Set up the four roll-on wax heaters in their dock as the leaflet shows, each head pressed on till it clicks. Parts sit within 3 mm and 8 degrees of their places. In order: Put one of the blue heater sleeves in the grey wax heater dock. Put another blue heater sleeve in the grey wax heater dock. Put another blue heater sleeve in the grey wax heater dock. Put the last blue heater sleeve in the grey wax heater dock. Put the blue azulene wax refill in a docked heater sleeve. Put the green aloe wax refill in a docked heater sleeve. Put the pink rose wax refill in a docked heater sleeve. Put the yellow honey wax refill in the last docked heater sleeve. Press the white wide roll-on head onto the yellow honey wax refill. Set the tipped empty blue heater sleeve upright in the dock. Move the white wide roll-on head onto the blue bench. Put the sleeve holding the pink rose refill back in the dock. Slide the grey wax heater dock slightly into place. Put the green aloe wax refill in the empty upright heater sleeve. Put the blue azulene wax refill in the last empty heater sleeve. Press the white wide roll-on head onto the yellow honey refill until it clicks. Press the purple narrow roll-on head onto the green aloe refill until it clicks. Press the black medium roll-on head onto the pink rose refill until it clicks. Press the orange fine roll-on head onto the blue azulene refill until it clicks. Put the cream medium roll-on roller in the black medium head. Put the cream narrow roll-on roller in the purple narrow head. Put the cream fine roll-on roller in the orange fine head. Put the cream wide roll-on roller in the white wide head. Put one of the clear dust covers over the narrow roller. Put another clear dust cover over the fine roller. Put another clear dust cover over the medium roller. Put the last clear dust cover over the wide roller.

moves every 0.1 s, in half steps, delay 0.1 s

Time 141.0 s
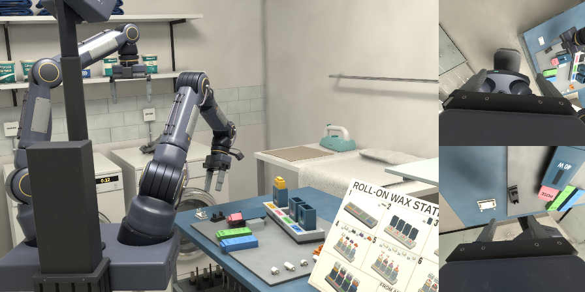C512 R491630676484590459554473420068e476530640 L424547673500600500600500493110e367519628

R531486476506488464500
R531488476508488463500e466474474
R531490476508490463500
R531492476506490466500
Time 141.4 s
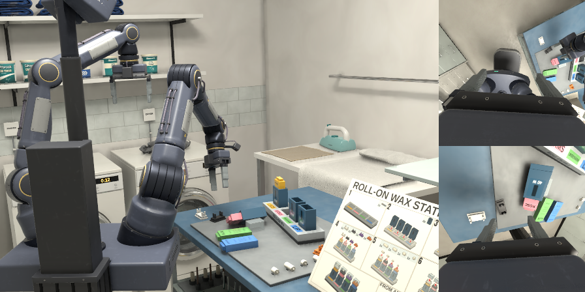C512 R497628672509592463552464423068e471526635 L424547673500600500600500493110e367519628

R533494476506490466500
R535496476508490463500
R533498474508490463500
R531502476506490464500
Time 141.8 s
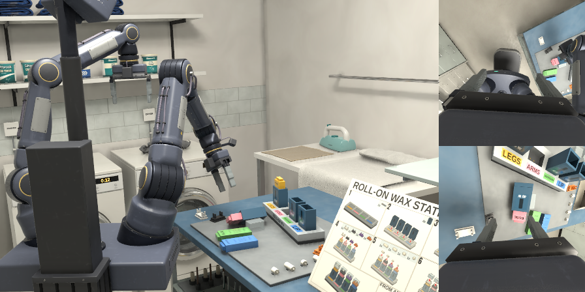C512 R505627667536588469547455424068e466522630 L424547673500600500600500493110e367518628

R531506478508490463500
R527510478508492463500
R525512480506490464500
R523516483506490464500
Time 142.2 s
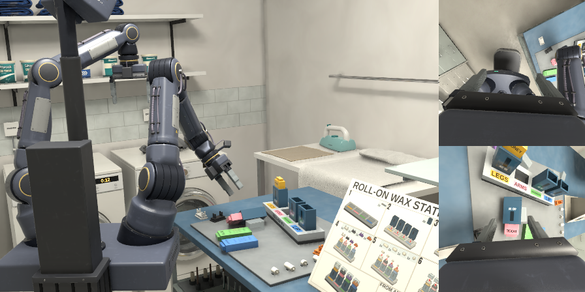C512 R513629662563575478538446425068e453523633 L424547673500600500600500493110e367518628

R519522485508490465500
R517532489508492467500
R512540491506494474500
R506534494503496484500
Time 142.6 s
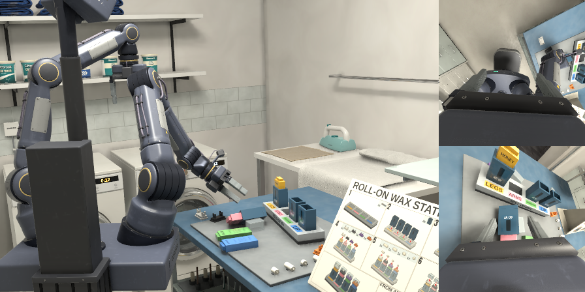C512 R517634659579559486530442424068e438532644 L424547673500600500600500493110e367518628

R502526494
R500512496
R498504498
R498500500
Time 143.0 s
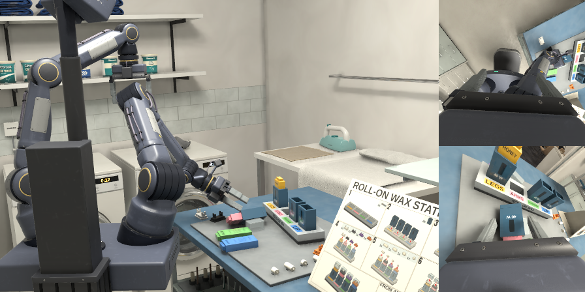C512 R518640659584553488527441424068e429542651 L424547673500600500600500493110e367518628

hold
hold
hold
R502506494
R503514488
